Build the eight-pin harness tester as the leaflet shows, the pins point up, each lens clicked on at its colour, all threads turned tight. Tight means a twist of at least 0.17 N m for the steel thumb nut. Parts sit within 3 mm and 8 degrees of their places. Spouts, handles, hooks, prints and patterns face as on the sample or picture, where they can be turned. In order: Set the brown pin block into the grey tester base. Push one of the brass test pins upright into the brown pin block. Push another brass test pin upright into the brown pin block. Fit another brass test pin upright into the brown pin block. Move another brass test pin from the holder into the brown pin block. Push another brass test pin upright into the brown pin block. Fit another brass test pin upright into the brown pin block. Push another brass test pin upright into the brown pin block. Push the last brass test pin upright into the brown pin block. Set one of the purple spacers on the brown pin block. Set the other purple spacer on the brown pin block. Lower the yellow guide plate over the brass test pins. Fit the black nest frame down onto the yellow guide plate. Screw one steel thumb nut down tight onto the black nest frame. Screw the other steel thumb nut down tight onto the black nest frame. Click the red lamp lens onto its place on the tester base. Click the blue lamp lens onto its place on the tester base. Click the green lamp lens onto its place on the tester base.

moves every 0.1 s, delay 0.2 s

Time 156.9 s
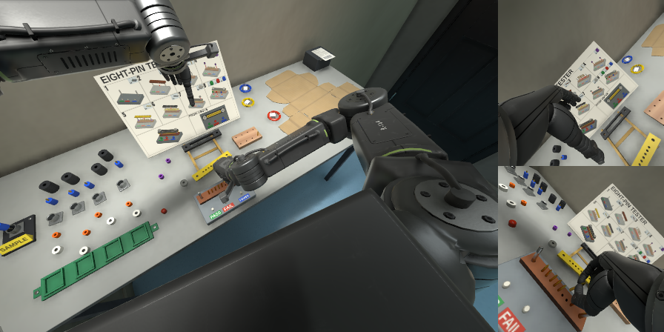C559 R484635321494600505430492571000t515531590i516544592m506537554r492535548l482535544e570574331 L463578357500600500541500409081t513510603i518411604m503410605r489410602l476412586e420523281

R500500500
hold
hold
hold
Rt500503499i500497498
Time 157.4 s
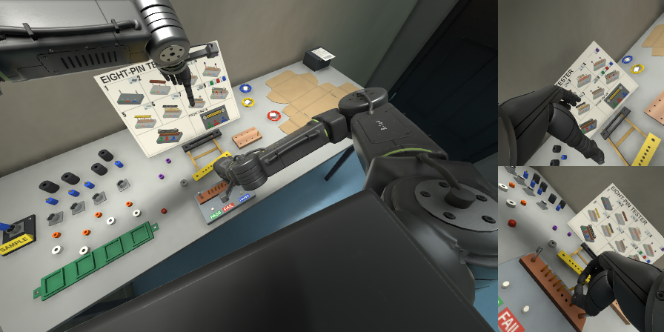C559 R484635321494600505430492571000t515531590i516544592m506537556r492535550l482534546e570574331 L463578357500600500541500409081t513510603i518411604m503410605r489410602l476412586e420523281

hold
hold
R500506496504501497500
R500513493507501495500r500500499
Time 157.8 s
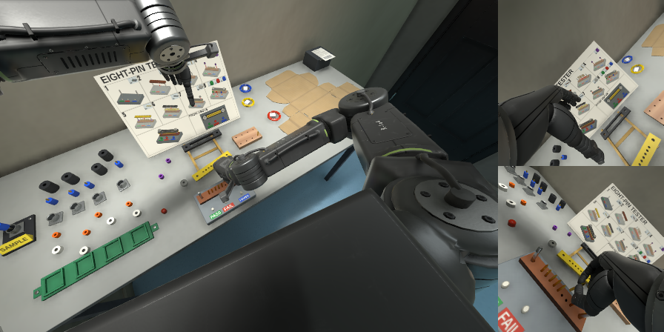C559 R484635321494600505430492571000t515531590i516544592m506537556r492535550l482534546e570574331 L463578357500600500541500409081t513510603i518411604m503410605r489410602l476412586e420523281

R500517493l500500499
R500516496
R500511500
R500508502
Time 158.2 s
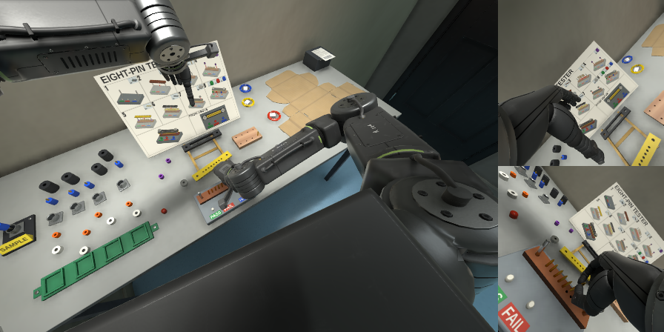C559 R484639320499599511430491571000t515531590i516544592m506537556r492535550l482534545e567577331 L463578357500600500541500409081t513510603i518411604m503410605r489410602l476412586e420523281

R500505503
hold
R499501501
R499501500
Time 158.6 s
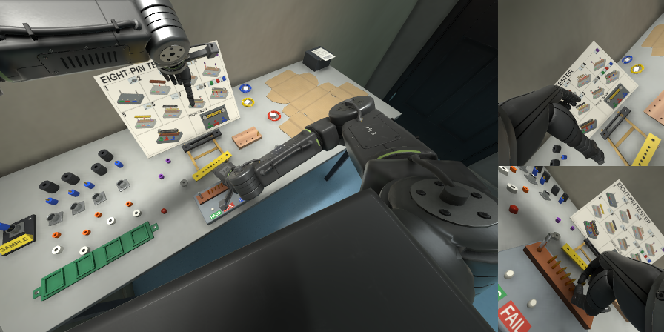C559 R484642321499599511430491571000t515531590i516544592m506537556r492535550l482534545e567579330 L463578357500600500541500409081t513510603i518411604m503410605r489410602l476412586e420523281

hold
R500501499
Rr500500501l500500501
hold
hold
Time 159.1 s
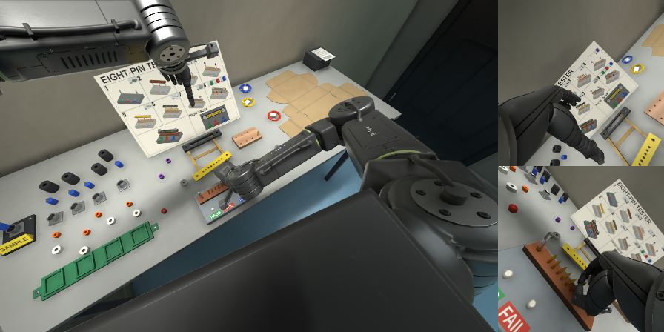C559 R484643321499599511430491571000t515531590i516544592m506537556r492535550l482534545e567579330 L463578357500600500541500409081t513510603i518411604m503410605r489410602l476412586e420523281

R500503499
R500505499
hold
hold
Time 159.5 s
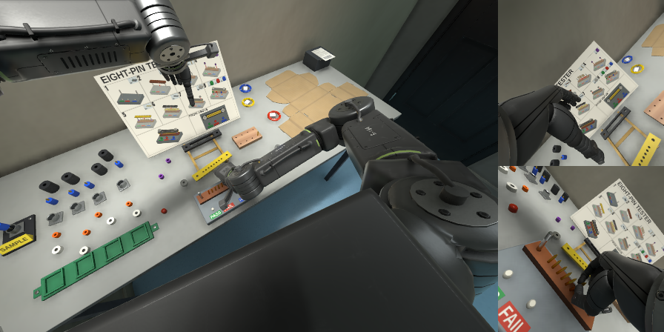C559 R484643321499599511430491571000t515531590i516544592m506537556r492535550l482534546e567579330 L463578357500600500541500409081t513510603i518411604m503410605r489410602l476412586e420523281

Rt501503499m500500501
hold
Rt501504498i501496498m500500499r500500499
Rt501503499i501497499m500500499l500500499
Rt500501500i500499500l500500499
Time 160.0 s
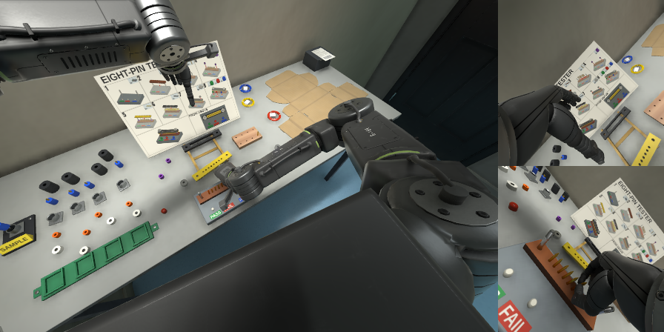C559 R484644321499599511430491571000t515531590i516544591m506537557r492535550l482534546e567580330 L463578357500600500541500409081t513510603i518411604m503410605r489410602l476412586e420523281

Rt500499500i500501500m500500501r500500501l500500501
Rt500498500r500500501l500500501
Rt500497500i500502500
Rt500497500i499503500
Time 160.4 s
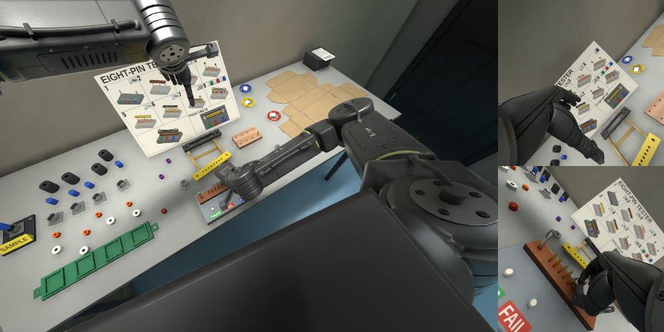C559 R484644321499599511430491571000t515531590i516545592m506537556r492535550l482534546e567580330 L463578357500600500541500409081t513510603i518411604m503410605r489410602l476412586e420523281

Rt500496500i499505500
Rt500498500i499506500m500500502r500500501l500500501
Rr500500502l501499502
Rm500499504r500500503l501499503
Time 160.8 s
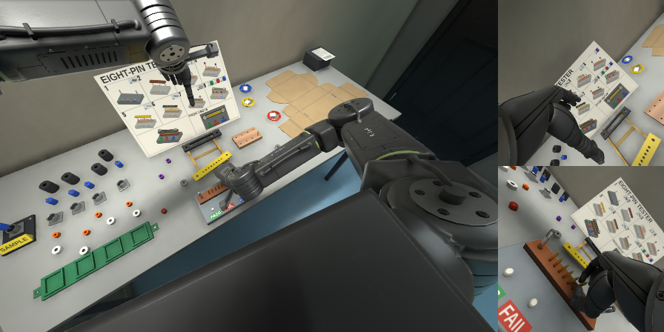C559 R484644321499599511430491571004t515527590i515549592m506537557r492535551l482534546e567580329 L463578357500600500541500409081t513510603i518411604m503410605r489410602l476412586e420523281

R500498499m500499504r500500502
R500491499r500500502e498493503
R501484498l500500501
R504482496499500501500
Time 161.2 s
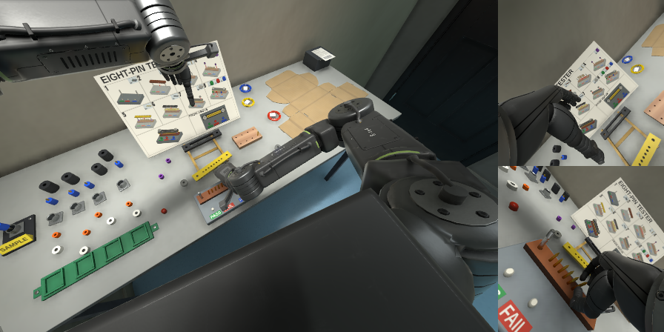C559 R484644321499599511430491571005t515526590i515552592m506536561r492535553l482533549e567580330 L463578357500600500541500409081t513510603i518411604m503410605r489410602l476412586e420523281

R508486493497500502500r500499501
R509493492496500503500
R507498493496499503500
R504501496
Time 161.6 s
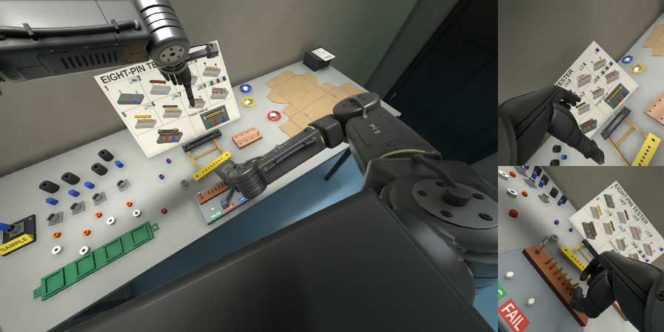C559 R485639320497600509430492571005t515526590i515553592m506536562r492534555l482533550e569577330 L463578357500600500541500409081t513510603i518411604m503410605r489410602l476412586e420523281

hold
hold
hold
R500499498
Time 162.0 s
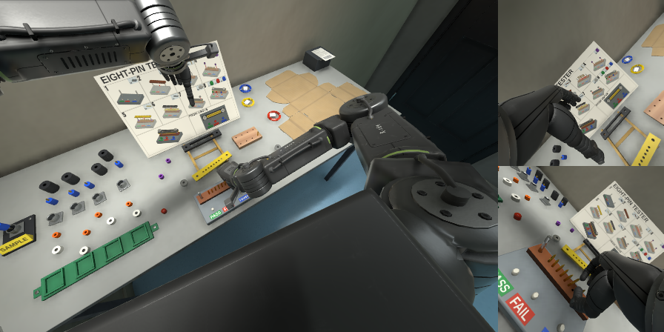C559 R487639319495600506430492571005t515526590i515553592m506536562r492534555l482533550e572576330 L463578357500600500541500409081t513510603i518411604m503410605r489410602l476412586e420523281

R500499498500500501500
hold
hold
hold
R499501499
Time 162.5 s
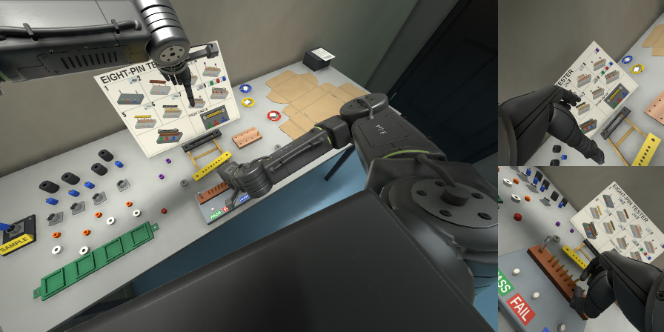C559 R487639319494600506430492571005t515526590i515553592m506536562r492534555l482533550e572577329 L463578357500600500541500409081t513510603i518411604m503410605r489410602l476412586e420523281

R499502500
R499504499
R499504499
R499506499
R499508500
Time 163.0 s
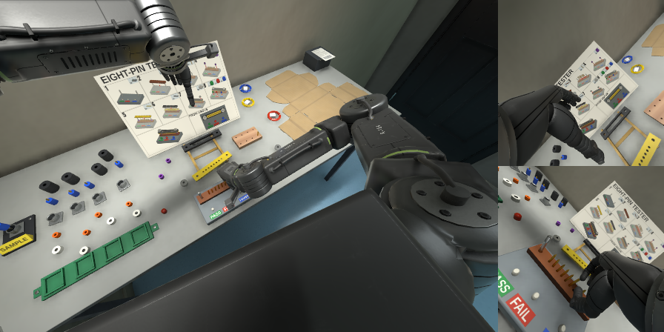C559 R487640319494600506430492571005t515526590i515552591m506536562r492534555l482533550e572577329 L463578357500600500541500409081t513510603i518411604m503410605r489410602l476412586e420523281

R499510500
R500512500
R500510499i499502502
hold
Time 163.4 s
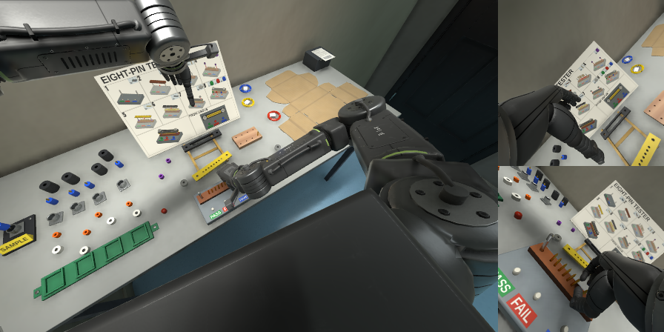C559 R486642319494600506430491571005t515526590i515551590m506536562r492534555l482533550e572578329 L463578357500600500541500409081t513510603i518411604m503410605r489410602l476412586e420523281

Ri499504505
Ri499504506
Ri498505506
R501504500i498506507
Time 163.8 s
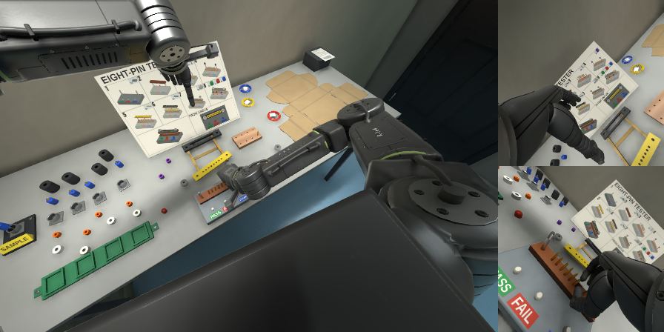C559 R486643319493600507430491571004t515527590i516550588m506536562r492534555l482533550e572579329 L463578357500600500541500409081t513510603i518411604m503410605r489410602l476412586e420523282

R502494501499501499500i498507507e499493503
R504483506499502498500i498507508
R510474521499504498500i498507506
R517469538499506499500i500502501
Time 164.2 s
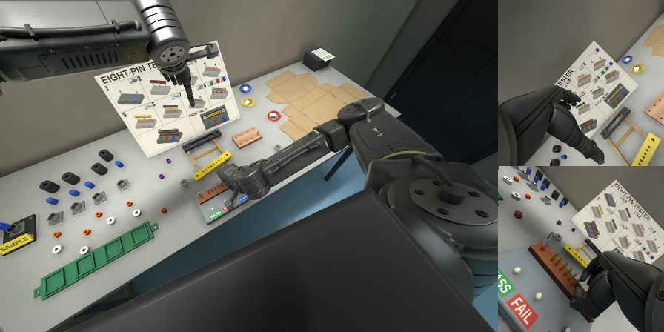C559 R486642319493600506430491571004t515527590i515551591m506536562r492534555l482533550e572578329 L463578357500600500541500409081t513510603i518411604m503410605r489410602l476412586e420523282

R523473551499508499500i501497496
R527480558499510499500e529470497
R528487562498512499500i501497497
R528492563498513499500i500498499
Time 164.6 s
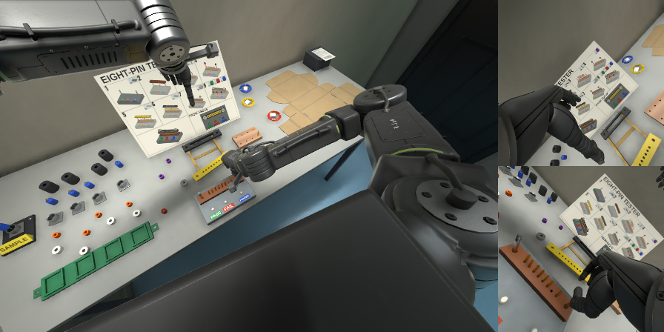C559 R491634330496600505435493575007t515526590i514556595m506536562r492534555l482533550e579570330 L463578357500600500541500409081t513510603i518411604m503410605r489410602l476412586e420523281

R527497563498513499500
R527501563499513499500
R528505563499512498500
R528509561499512498500e496495503
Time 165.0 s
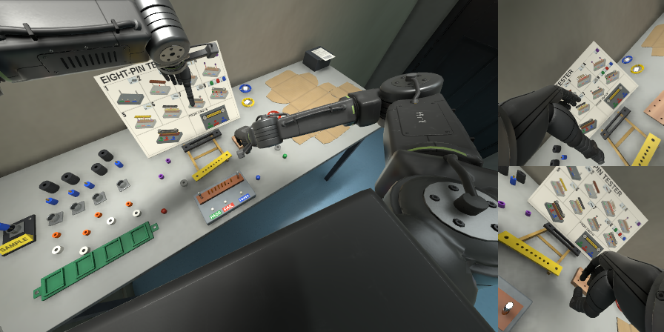C559 R500631351497600503446496584005t515526590i515553592m506536562r492534555l482533550e586563328 L463578357500600500541500409081t513510603i518411604m503410605r489410602l476412586e420523281

R526517558499511499500
R523524552499509499500
R517529537500506499500
R510528522500504499500
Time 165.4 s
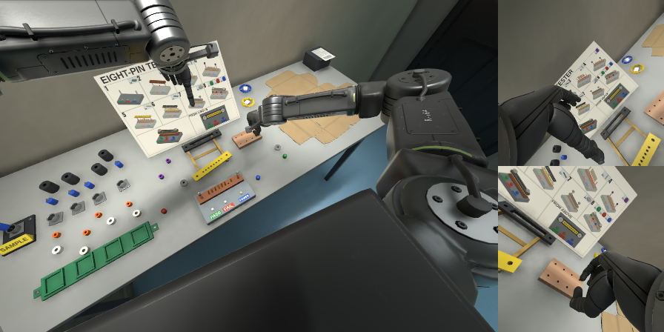C559 R510634373499600501458499591005t515527590i515552592m506536562r492534555l482533550e586561328 L463578357500600500541500409081t513510603i518411604m503410605r489410602l476412586e420523281

R504519508
R501510502
hold
hold
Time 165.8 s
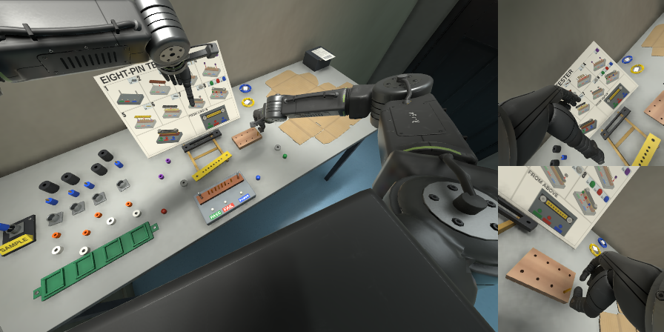C559 R514643384500600500464500593005t515527590i515552592m506536562r492534555l482533550e583565329 L463578357500600500541500409081t513510603i518411604m503410605r489410602l476412586e420523281

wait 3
R499499498
hold
hold
R499505498
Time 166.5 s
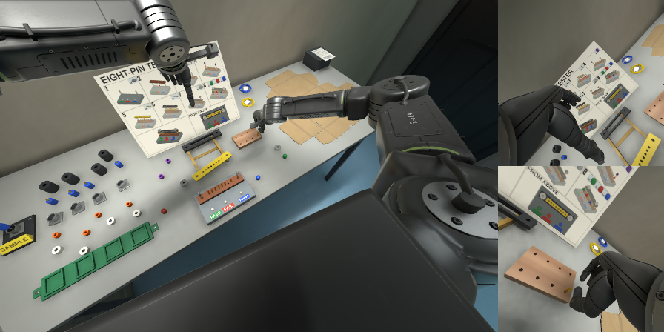C559 R514644384500600500464500593005t515527590i515552592m506536562r492534555l482533550e582565329 L463578357500600500541500409081t513510603i518411604m503410605r489410602l476412586e420523281

R499511498
R499516499
R500517499
R500515499
R500511499
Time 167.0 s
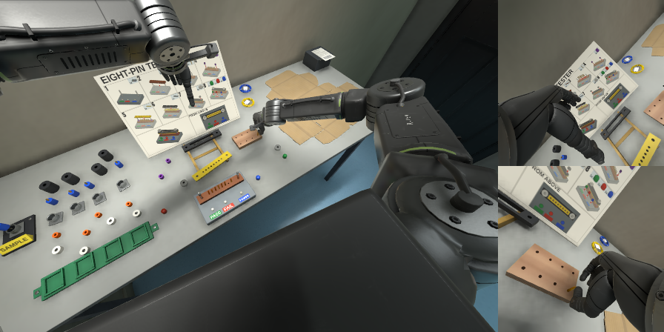C559 R514647384500600500464500593005t515527590i515552592m506536562r492534555l482533550e581567329 L463578357500600500541500409081t513510603i518411604m503410605r489410602l476412586e420523281

R499507498
R499504498
hold
R500500499
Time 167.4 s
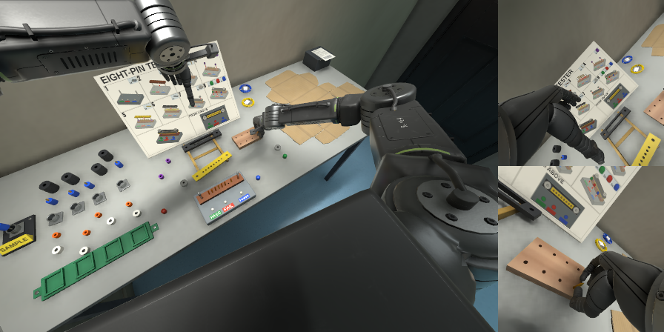C559 R514652384500600500464500593005t515527590i515552592m506536562r492534555l482533550e580570329 L463578357500600500541500409081t513510603i518411604m503410605r489410602l476412586e420523281

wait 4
R501499499
hold
hold
hold
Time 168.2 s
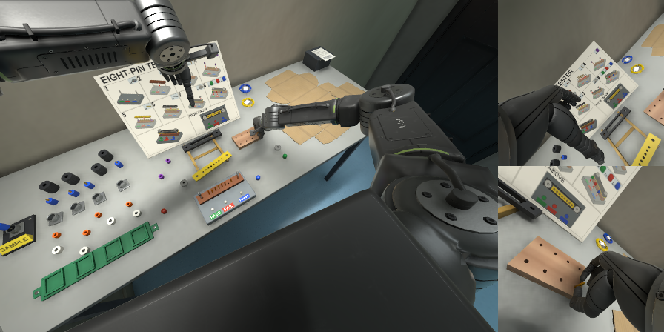C559 R514652384500600500464500593005t515527590i515552592m506536562r492534555l482533550e580570329 L463578357500600500541500409081t513510603i518411604m503410605r489410602l476412586e420523281

hold
Rt500503500i501495500
hold
Ri501495500
Rt500503500i501495499
